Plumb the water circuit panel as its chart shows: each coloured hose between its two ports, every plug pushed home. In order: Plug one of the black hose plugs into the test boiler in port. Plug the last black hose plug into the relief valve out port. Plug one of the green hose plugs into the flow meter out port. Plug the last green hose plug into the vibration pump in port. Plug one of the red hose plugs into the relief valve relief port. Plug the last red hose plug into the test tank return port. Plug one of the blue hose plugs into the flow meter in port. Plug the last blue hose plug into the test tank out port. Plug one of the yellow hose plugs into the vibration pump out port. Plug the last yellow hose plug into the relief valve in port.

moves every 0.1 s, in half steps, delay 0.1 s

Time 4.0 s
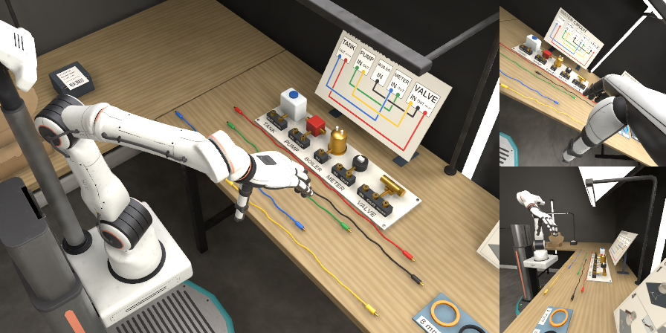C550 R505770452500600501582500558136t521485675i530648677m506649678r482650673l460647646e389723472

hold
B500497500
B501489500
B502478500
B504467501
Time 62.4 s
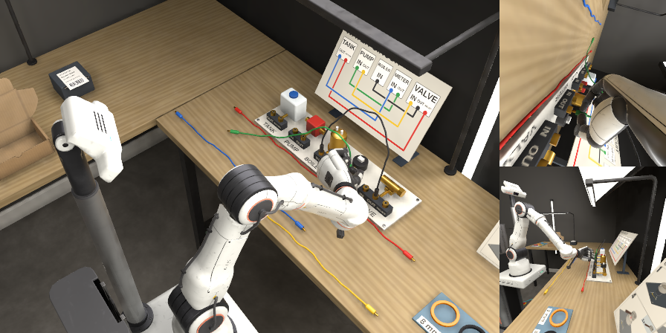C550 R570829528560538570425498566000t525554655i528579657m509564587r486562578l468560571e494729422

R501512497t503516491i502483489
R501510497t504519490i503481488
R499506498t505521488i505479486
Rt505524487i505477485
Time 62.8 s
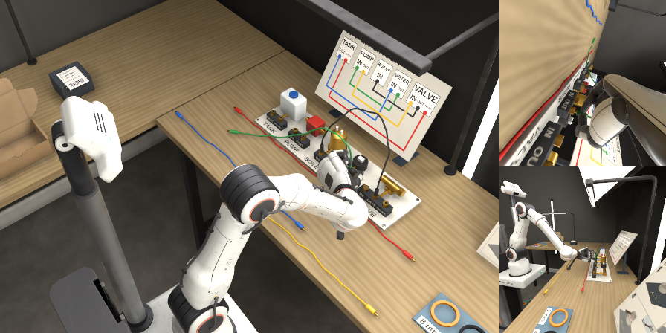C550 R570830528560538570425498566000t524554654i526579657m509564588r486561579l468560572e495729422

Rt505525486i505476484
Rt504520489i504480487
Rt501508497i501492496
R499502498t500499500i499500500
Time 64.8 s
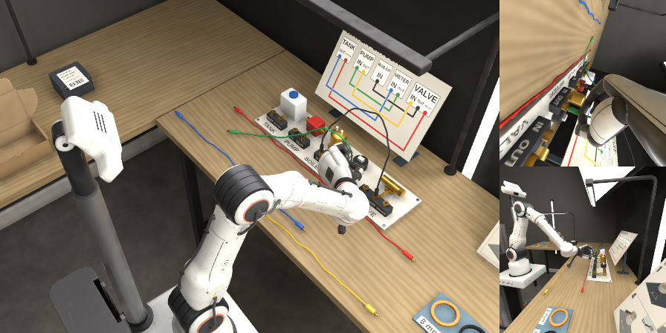C550 R570825529561538570425500566000t524556655i526576658m509562604r486557593l470556584e492728421

Rt501507497i501492496m500500495r500500496l501501496
R496502498t501509496i501490495m500500495r500500496
R495504496t501510495i501490494m500500496r500501496l500501497
R495508496t502511495i502489494m500500496r500501496l500501497
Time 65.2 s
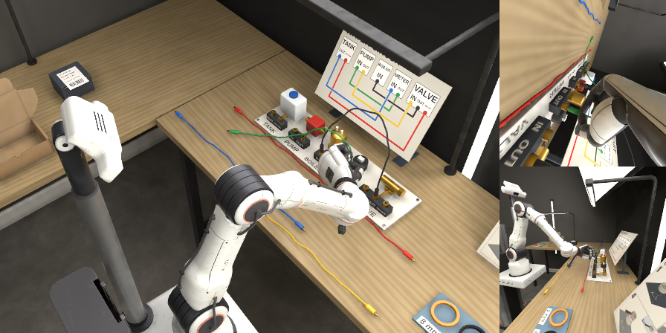C550 R570825529561538570425500566000t524556655i526575658m510561596r486557587l470557578e492727421

R497514495t502512494i503488493m500500496r500501496l500501497
R498520497i503487493m500500496r499501496l500501497
R498524497m500501497r499501497l500501497
R497526495m500502498r499501497
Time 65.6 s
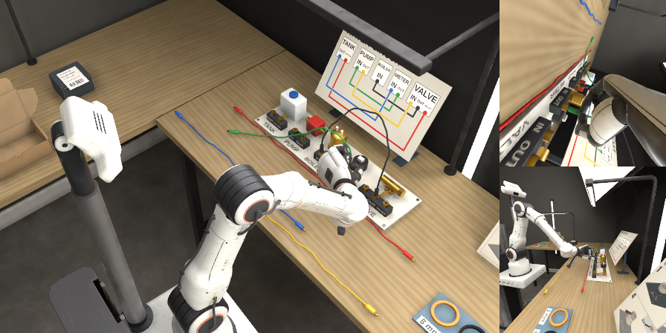C550 R570826529561538570425500566000t525556655i529575658m510562591r486558582l470558574e493728421

R496522493m500502498r500502498l500501498
hold
hold
hold
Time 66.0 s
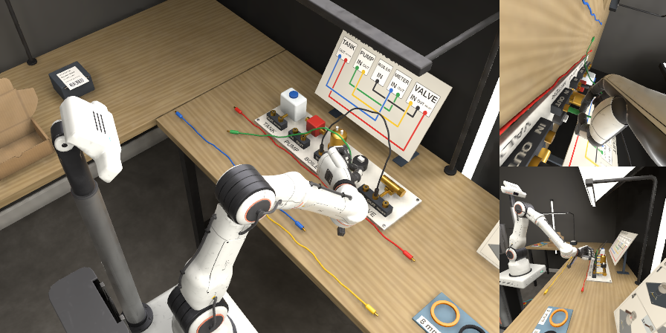C550 R570826529561537570425500566000t525556655i529575658m510564589r486560580l469560572e493728422

hold
hold
hold
hold
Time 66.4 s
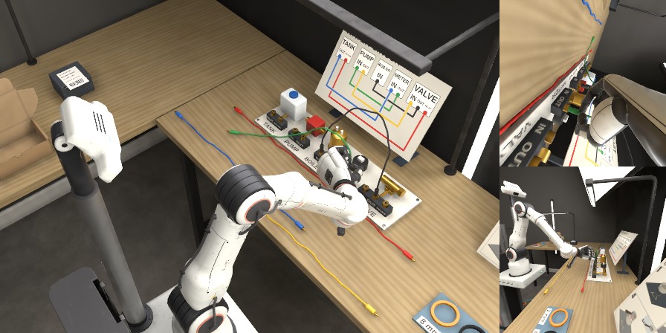C550 R570826529561537570425500566000t525556655i529575658m510564589r486560579l469560572e493728421

hold
hold
R498510497498500501500t501510495i500489493m500500501r499501501l501500501
R499502498500500500500t501502497i499497495m499498507r500499505l501499502
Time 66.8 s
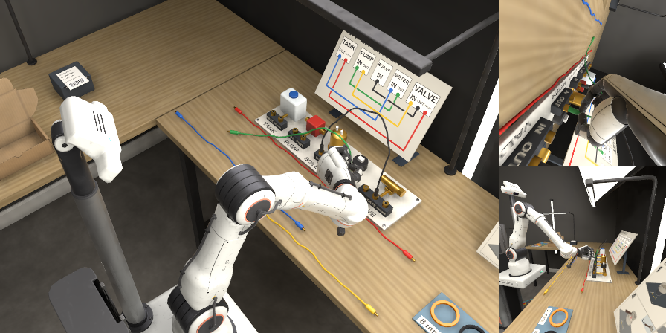C550 R570826529561537570425500566000t524556655i529575658m510564589r486560580l469560572e493728421

R499500498t500492500i498508498m499498512r500497512l501497506
R499498498t500489501i498513499m499501511r500499508l501497510
Rt500489501i497513501m500500505r500499504l501498508
Rt500494500i498506501m500500503r500500503l500499505
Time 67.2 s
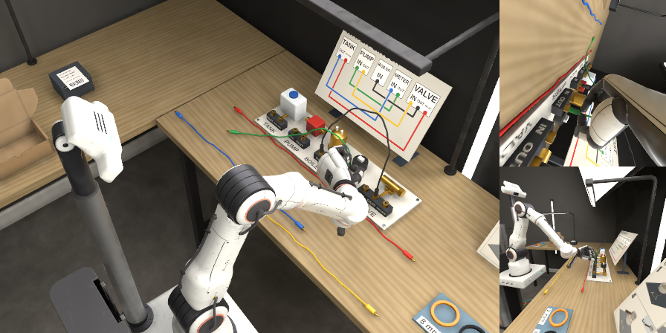C550 R570827529561537570425500566005t524548655i526586656m508563601r486558590l470556581e493728421

Rt500499499i499501500m500500503
Rm500500503r500500503
R498498497t500501500l501500501
R490496487
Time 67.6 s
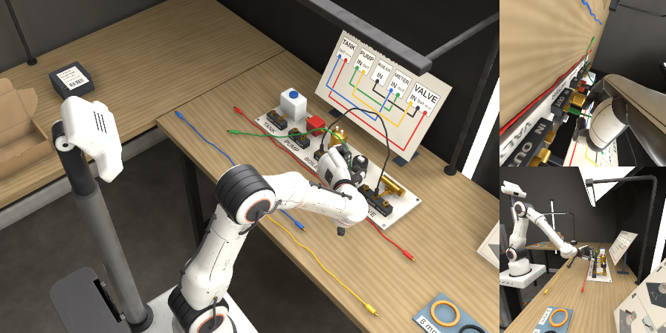C550 R570826529561537570425500566009t524545654i525589657m509562604r486558593l469555584e493728421

R478488476500502500500i500499500m500500501
R463468459500504500500
R448448450502506499500
R437428470507516500500
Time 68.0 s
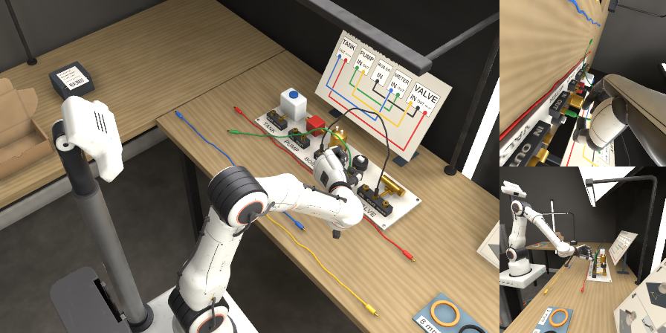C550 R564822522563537569426500567009t524545654i525589657m509562605r486558594l470555585e482723414

R429422503509524504500
R418444543508524514500
R409470569508524525500
R404486584506526536500
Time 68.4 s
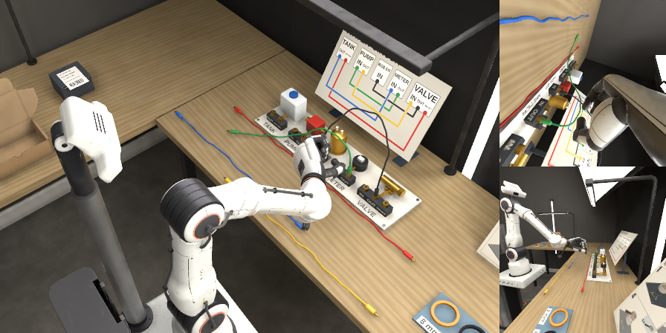C550 R548808525571538559439490579009t524545654i525589657m509562605r486558594l470555585e464720404

R405492586501526544500
R407496589499526552500
R410500590498526558500
R419504582496522559500
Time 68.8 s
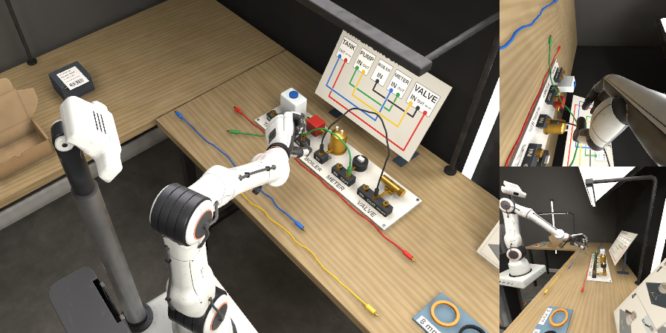C550 R527809543564564543465474590009t524545654i525589657m509562605r486558594l470555585e464720406

R432502569494520555500
R441502561493518551500
R446506554495514545500
R451508546498508539500
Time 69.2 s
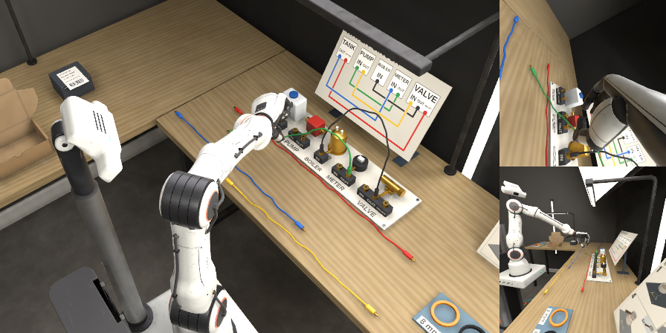C550 R512811557539588529491473596009t524545654i525589657m509562605r486558594l470555585e467722417

R451506546497508542500
R443510556494510553500
R434520568491510562500
R434534573491506566500
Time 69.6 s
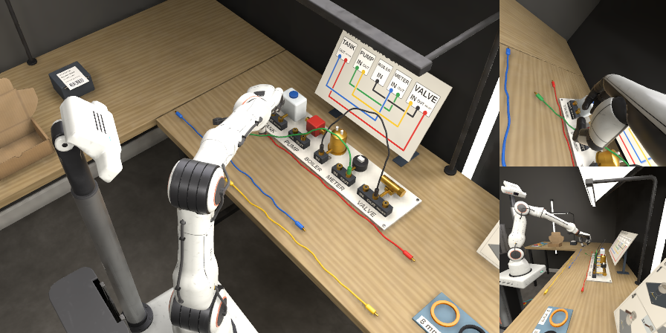C550 R498815568507598521508479597009t524545654i525589657m509562605r486558594l470555585e470725430

R438552568489506567500
R462578544488508561500
R482592520486510551500
R499576505491506531500
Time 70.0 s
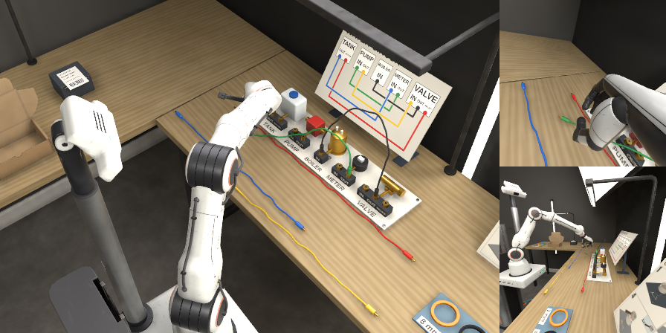C550 R485826579467594511519495598009t524545654i525589657m509562605r486558594l470555585e476733445

R503546501496502512500
R502522496
hold
hold
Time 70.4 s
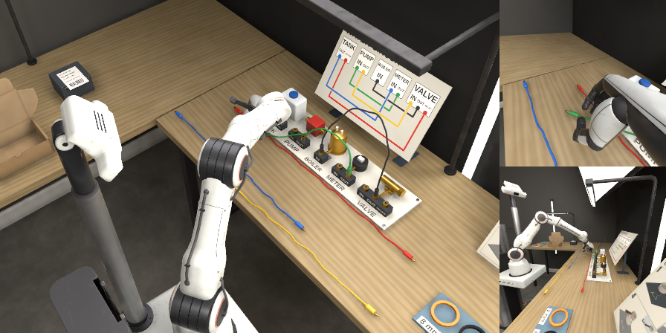C550 R484838580454589506521504598009t524545654i525589657m509562605r486558594l470555585e480739453

R501500497
hold
hold
R492504502
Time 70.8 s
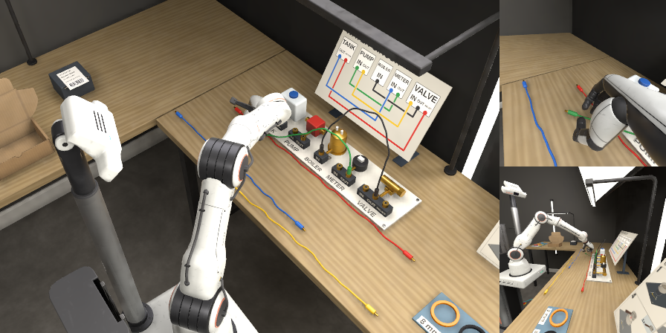C550 R484838580455589507522504598009t524545654i525589657m509562605r486558594l470555585e480739453

R482514513502502499500
R475522517
R477522516
R482520513
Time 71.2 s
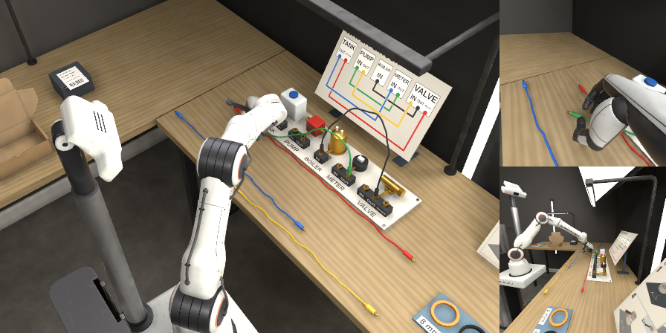C550 R481841582455589507522503597009t524545654i525589657m509562605r486558594l470555585e479740455

R486522508
R492520502
R497518499500502500500
R501516497
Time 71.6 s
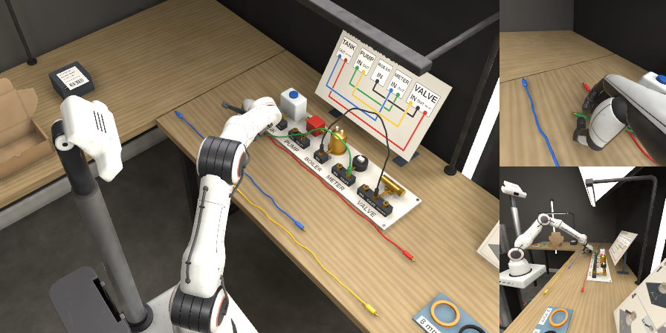C550 R478847585455589507522504597009t524545654i525589657m509562605r486558594l470555585e479743458

R499512498
R501506497
R500506496
hold
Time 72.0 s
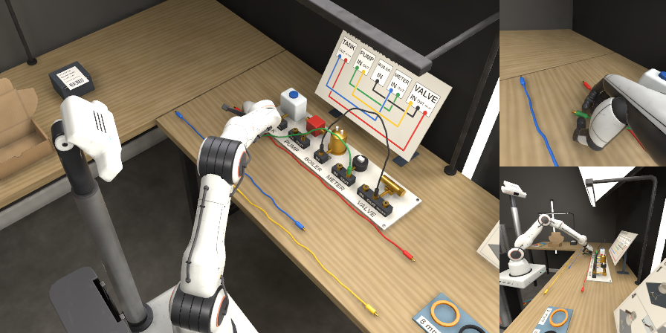C550 R478849585455589508523503597008t524545654i525588656m509562605r486558594l470555585e479743459

hold
Rt500503500i500498501
Rt500504500i500496501
Rt500504500
Rt500503500i500496500
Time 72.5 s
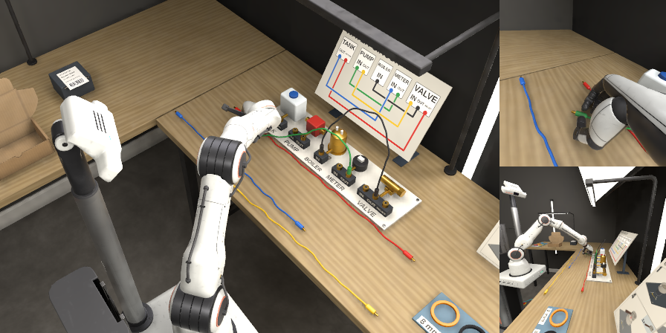C550 R478849585455589508523503597003t525548654i525585656m509562605r486558594l470555585e479743459

Rt500503500i500496500
hold
Rt499503500i500496501
Ri500496501
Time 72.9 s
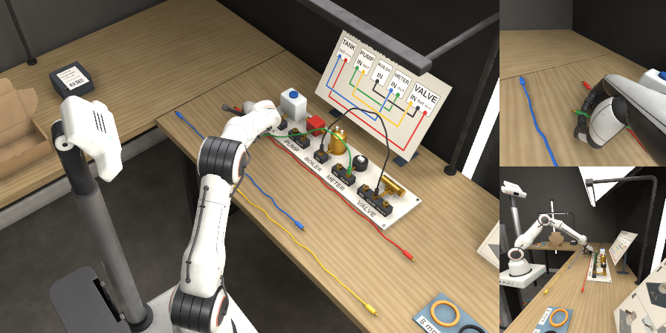C550 R478849585455589508523503597000t525551654i526582656m509562605r486558594l470555585e479743459

Rt500498500i500501500
Rt501508495i502492495m500500498r500500498l500500498
Rt502518491i503483490m500500495r500500496l501500496
Rt503524487i504478487r500500496
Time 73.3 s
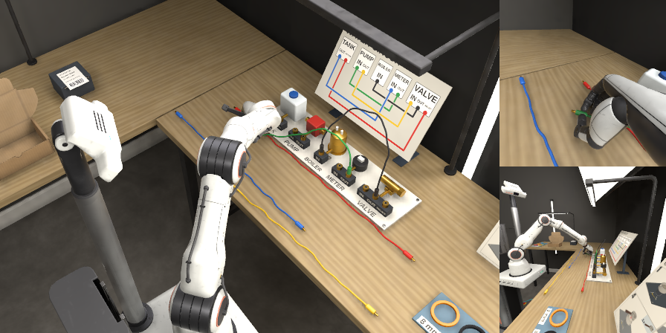C550 R478849585455589508523503597000t525553653i526579654m509562603r486558591l470555583e479743459

Rt503522488m500500495r500500496l501501496
Rt503523488i505478488m500500496r500500496l501501496
Ri504478487m500500496r500501496
Rm500500496r500501496l500501497
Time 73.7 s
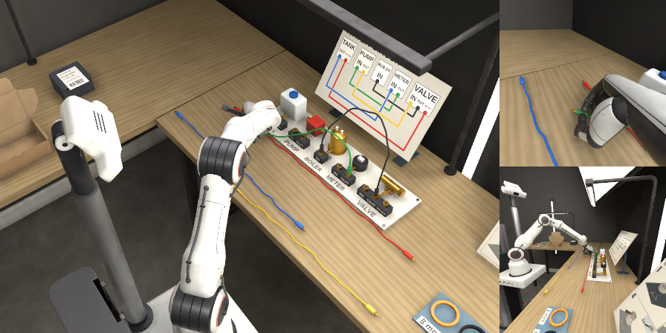C550 R478849585455589508523503597000t525554653i526579655m509562597r486558586l471556578e479743459

Rm500500496r500501496l500501497
R498500497500500500500m500500496r499501496l500501497
R498484497502500499500m500501496r499501497l500501497
R499462498506500494500
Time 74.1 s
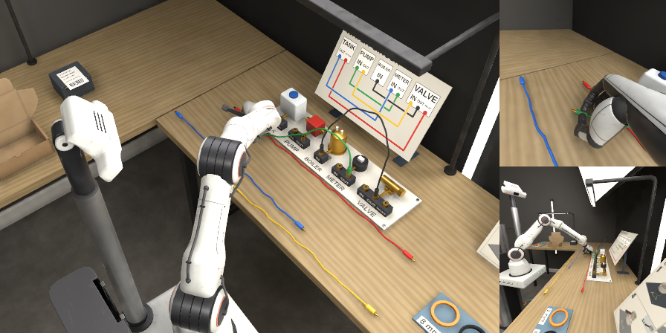C550 R478848585456589508523503597000t525554654i526579656m509562591r486559581l470558574e478743458

R499428498513496483500t503521488i504480487m500501497r500502498l500501498
R500408496517490471500t502517491i503483490m500501498r500502498
R509398492522484452500t502514493i503486492l500501499
R521404488524480439500t502517491i503483490r499501499
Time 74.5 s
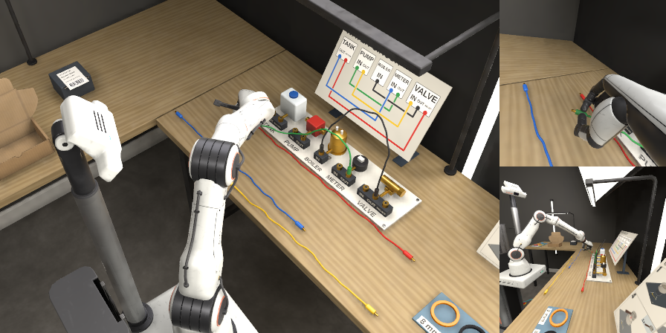C550 R479833585471594517518488598000t525554654i528579656m509564589r486560580l469559572e475737451

R535420481522482433500t502520489i502481488
R546442479517486436500t503522488i504479487
R536468485510492459500t503523487i505478486
R520486490504496479500t503524487i505477486
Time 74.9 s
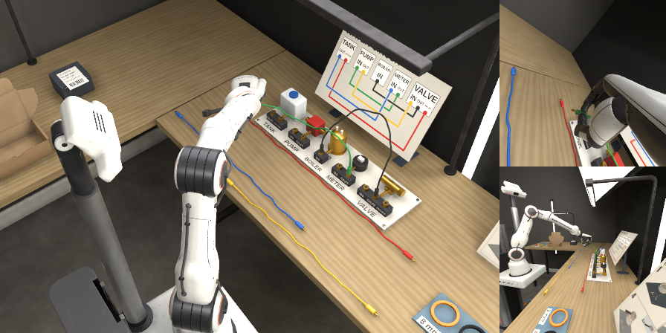C550 R490817583514594532495468595000t525554654i526579656m509564588r485561579l469560572e469728437

R512496493502496487500
R510496494502498487500t502520490i504480489r500501499
R512496493502498487500t502516492i503484491m500501498r500502498l500501499
R512494493501498490500t501512494i502488493
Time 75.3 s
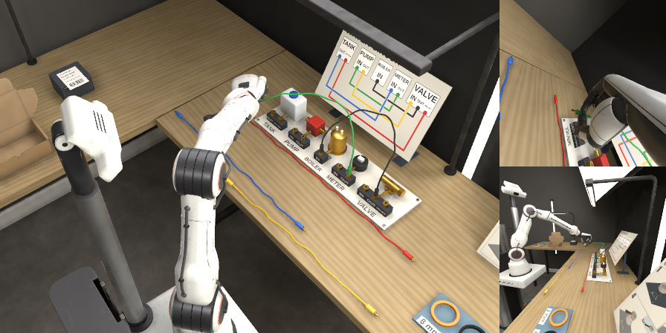C550 R493816582523591534489468594000t525554654i526579656m509564588r485562578l468560571e469727435

R514494492501498490500t501511495i502489494m500500499
R514494492502498487500m500500501r500499500l501499501
R512494493502498487500
R510494494503498489500
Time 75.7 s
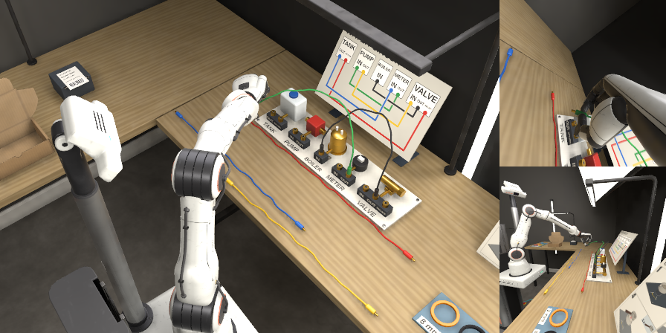C550 R496815582530589535485468593000t525554654i526579656m509565587r486561578l468560571e469726434

R510494494503498489500
R512494493503498489500
R528492488503496475500
R550488479505494455500
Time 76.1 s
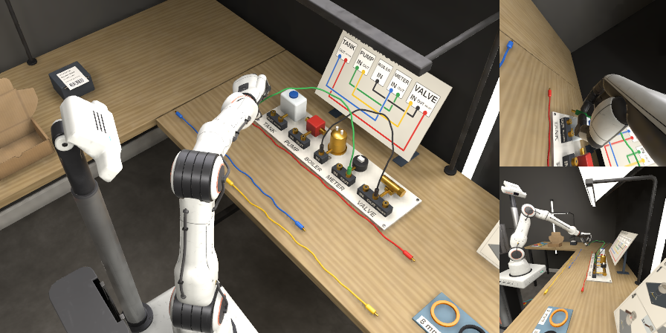C550 R500813581540583539478467592000t525554654i526579656m509565588r486561578l468560571e468726432

R563486473504494441500t502512494i503488494m500499501r500500501
R569490475503492440500
R579504476500492439500t502515493i503485492
R586518476497492441500t502518491i502483490
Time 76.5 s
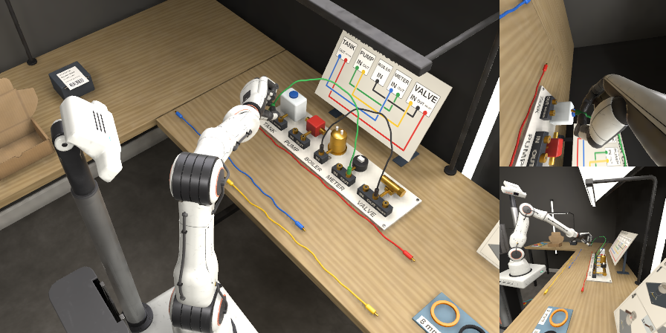C550 R514810577566561544462476589000t525554654i528579656m509564589r486561579l468560572e468725430

R573544486493494450500t503520489i502481488
R551570499490494464500t503522487i503479486
R531574505489496478500t504525486i505477485
R519554505493500492500
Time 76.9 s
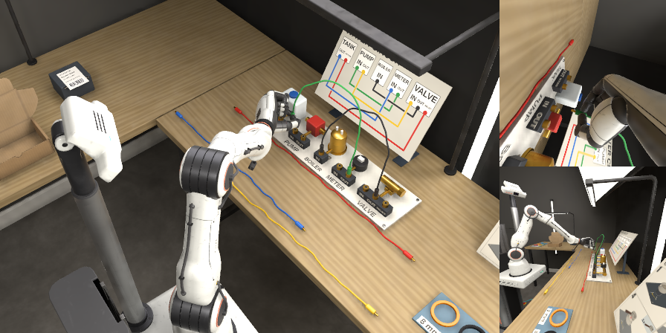C550 R529821576580539546452496587000t525554654i526579656m509564589r486561579l468560572e472728437

R508526502
hold
Rt504522487i505478486
Rt503518490i504482489m500501499r499501498l500501499
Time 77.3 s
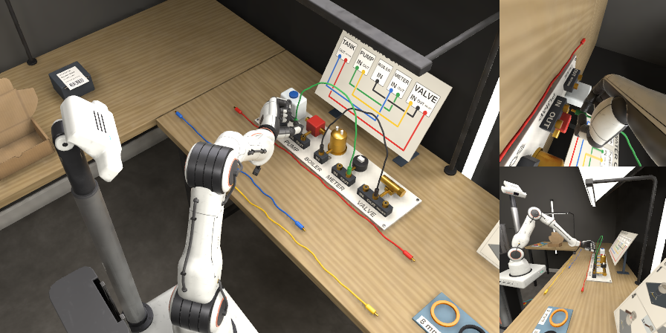C550 R531826576581538545452498588000t525554654i526579656m509564589r486561579l468560572e474731443

Rt502514493i503486492m500501497r499501497l500501498
Rt502511495i502489494m500501498r500501498l500500499
Rm500500501r500501500l501499501
Rr500500501
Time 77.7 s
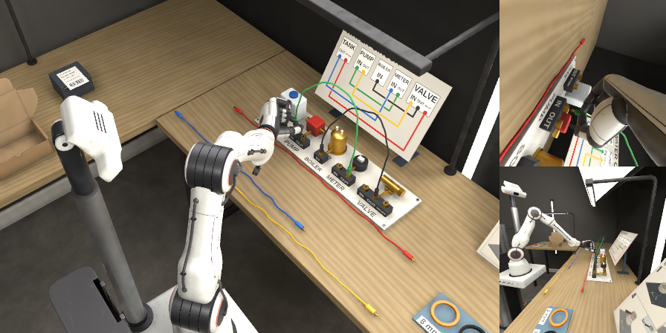C550 R531826576581539545452498588000t525554655i526579656m509565587r486562577l468560571e474731442

hold
R500502496
R500506496499500498500
R500508496
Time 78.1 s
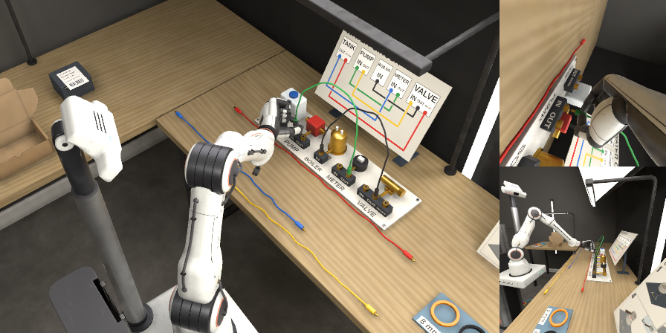C550 R531827576581538545452498588000t525554655i526579656m509565588r486562578l468560571e475731443

R498506497
R498506497
R499506498
R501508497
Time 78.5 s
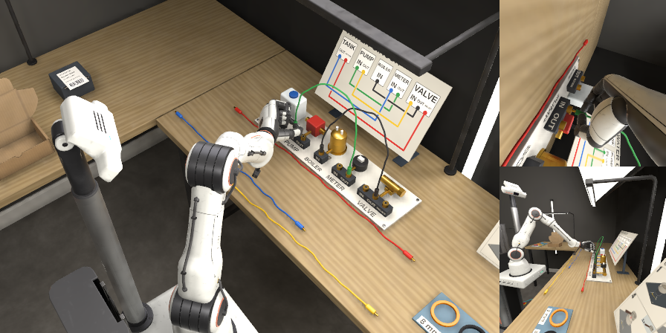C550 R531829576581538545452499588000t525554655i526579656m509565588r486562578l468560571e475732444

R500512496t502512494i503488493m500499501r500500501l501500501
R500512496t502515492i503485491
R501510497500500500500t503517491i503483490
R501506497t504520489i504481488
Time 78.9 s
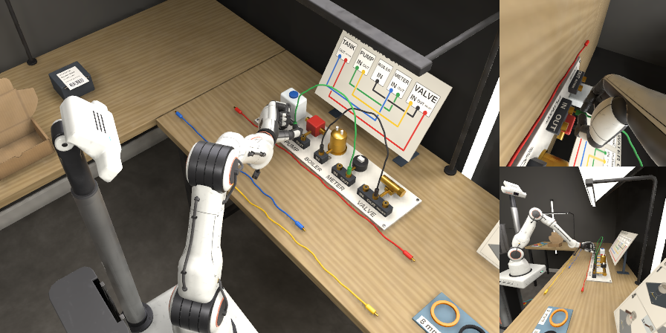C550 R531830576581538545452498588000t525554654i528579657m509564589r486562579l469560572e475732445

Rt504522488i503478486
Rt505524486i502475483
Ri505476484
hold
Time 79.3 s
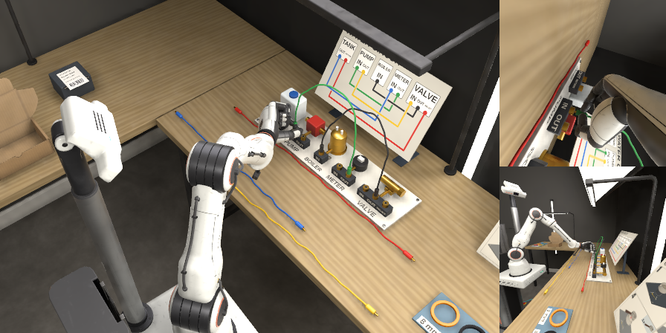C550 R531830576581538545452498588000t523554654i526579657m509564589r486562580l469560572e475732445

hold
R499500498t505522488i504478486
R498498501t502510495i502490494
R498496501t499500500i499500500
Rt500499500i499501500
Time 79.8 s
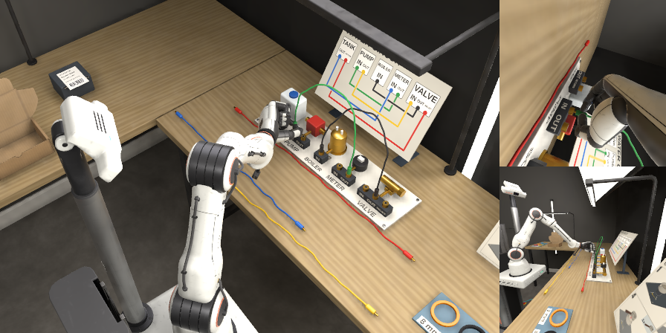C550 R531830576581538545452499588000t524554654i527579657m509564589r486562580l469560572e475732445

Rt500498500i499502500
R501492497t501498500i500502500
R503486498t500498500i500503500
R503478498497500499500t501501500i501497500m500498517r500495514l502496512
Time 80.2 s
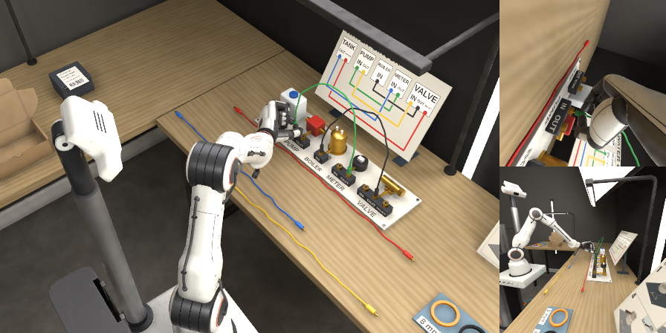C550 R531829577581538545452499588001t524551655i526582657m509564589r486562580l469560572e475732444

R503476498i501495500
R503476498i500495500l501498509
Ri500495500
Rt500503499i500497499m499500500
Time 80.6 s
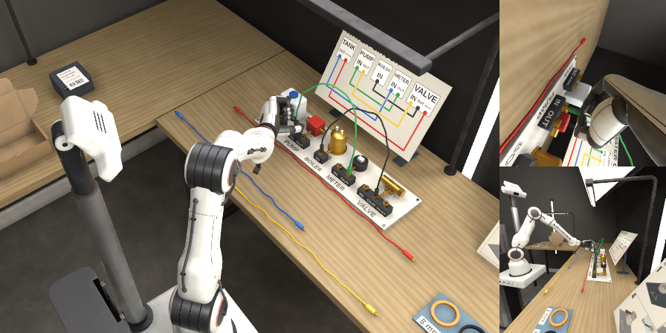C550 R531825577581538544452500588000t524552655i526578657m509561606r486557593l470556584e474731442

Rt501508497i501494496m500500496r500501497l500500497
Rt501512495i502490494m500499495r500500496l501500496
Rt501511495m500500495r500500496l501501496
Rt501508497i501492496m500500495r500500496l501501496
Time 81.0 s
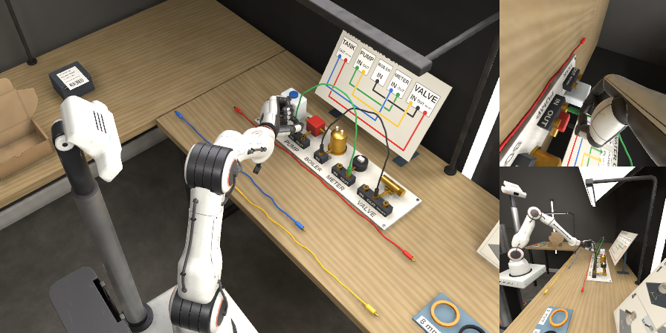C550 R531825577581538544452500588000t525556654i527575656m509561601r486557590l470556580e474731442

Rt501509496i502491495m500500495r500501496
Rt501510496m500500496r500501496l500501497
Rt501510495i502490494m500500496r500501496l500501497
Rt501510495m500500496r500501496l500501497
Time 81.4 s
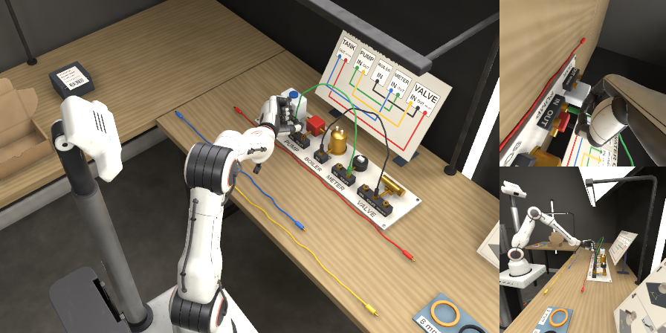C550 R531825577581538544452500588000t525556654i527575656m509561595r486558585l470557577e474731442

Rt501510495m500500496r500501496l500501497
Ri502490495m500501497l500501497
R499502498m500502498r499502498l500501498
R497504499m500502498
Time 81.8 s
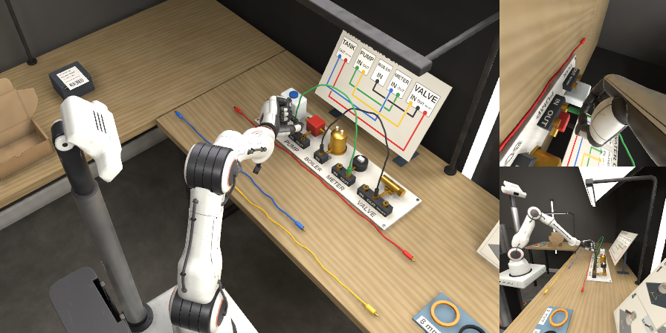C550 R531825577581538545452500588000t524556654i527574656m509563590r486559580l469559573e474731442

R499510498r499502499
R498516497
R496520498
R498524497t502511495
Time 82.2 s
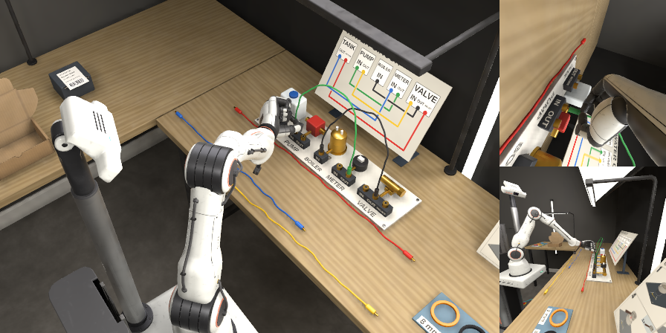C550 R531826577581537545452500588000t524556654i527575656m509564589r485560580l469559572e474731443

R500524496
R500526493i502489494
hold
hold
